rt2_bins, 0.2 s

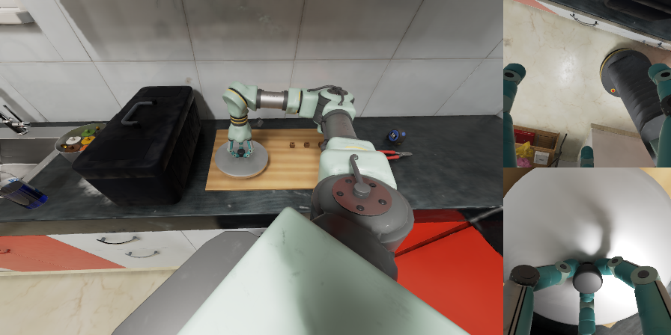R 452 -411 67, 0 0 -100, -69 72 0, 20, tips 0 -18 145, 16 9 145, -15 8 145. L 521 191 435, 0 0 -100, 0 -100 0, 142, tips 0 82 147, 71 -41 147, -71 -41 147. Base. Head -48 48. Camera 79 -61 548, 45 -50 -75, -74 -67 0

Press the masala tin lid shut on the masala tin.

0 125 139 164 128 128 128 246 128 129 127 127 127 126 129 127 127 128 128 128 128 128 128 0 128 128 128 128 128 128 128 128 128 128 128 128 128 128
